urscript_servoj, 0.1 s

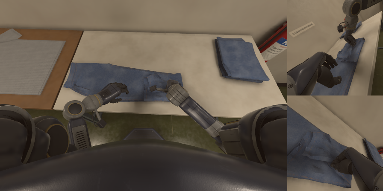R joints 81 27 -122 120 -9 -86 60, 379 -146 862, 0 0 -100, 97 -23 0, 0, tips 13 52 123, 22 49 125, 2 48 125, -13 47 121, -27 49 110. L joints 15 -29 4 131 57 -74 -65, 323 110 932, 29 -30 -91, -64 65 -42, 36, tips 15 -21 124, 21 -72 125, 4 -72 125, -12 -72 122, -27 -74 109. Torso joints 621. Base. Head 0 66. Camera 91 0 1459, 41 0 -91, 0 -100 0
servoj([1.4195, 0.4774, -2.1325, 2.1009, -0.1614, -1.4990, 1.0536]) # right
rq_move(255) # right
set_thumb([0.013, 0.052, 0.123]) # right
set_index([0.022, 0.049, 0.125]) # right
set_middle([0.002, 0.048, 0.125]) # right
set_ring([-0.013, 0.047, 0.121]) # right
set_little([-0.027, 0.049, 0.110]) # right
servoj([0.2681, -0.4981, 0.0628, 2.2918, 0.9931, -1.2889, -1.1427]) # left
rq_move(160) # left
set_thumb([0.015, -0.021, 0.124]) # left
set_index([0.021, -0.072, 0.125]) # left
set_middle([0.004, -0.072, 0.125]) # left
set_ring([-0.012, -0.072, 0.122]) # left
set_little([-0.027, -0.074, 0.109]) # left
set_torso([0.621])
set_base([0.000, 0.000, 0.0000])
set_head([0.0000, 1.1519])

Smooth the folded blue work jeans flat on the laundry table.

servoj([1.4344, 0.5141, -2.1593, 2.1459, -0.1492, -1.4928, 1.0510]) # right
set_thumb([0.020, 0.083, 0.104]) # right
set_index([0.019, 0.027, 0.114]) # right
set_middle([0.005, 0.038, 0.120]) # right
rq_move(161) # left
set_thumb([0.015, -0.021, 0.125]) # left
set_index([0.021, -0.073, 0.126]) # left
set_ring([-0.012, -0.073, 0.123]) # left
set_little([-0.028, -0.074, 0.109]) # left
